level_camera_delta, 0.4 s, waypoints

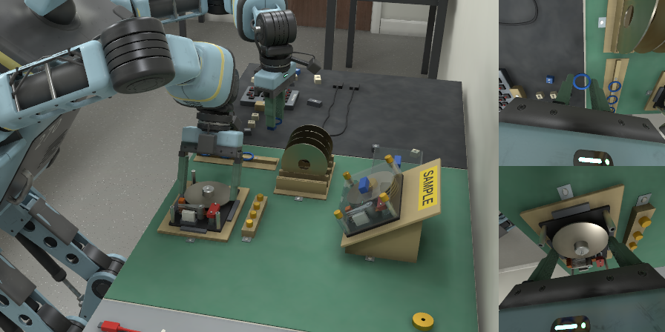R -84 730 1130, -10 91 -41, 97 0 -24, 93. L 54 692 1374, 0 100 0, -48 0 -88, 31. Base. Camera 765, 0 51 86, 100 0 0

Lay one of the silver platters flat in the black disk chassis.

R500509500500500500490 L500500500500500500490 B500500500
